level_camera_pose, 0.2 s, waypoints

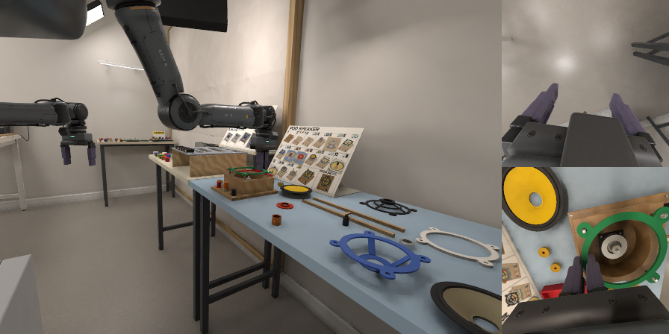R 51 164 911, 0 100 0, -83 0 -56, 11. L -713 181 947, 0 100 0, 100 0 -1, 94. Camera 1055, 1 18 98, 100 -4 0
R513541478500600500417500444011 L322545487500600500600500499094

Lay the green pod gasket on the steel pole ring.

R513542478500600500416500445000
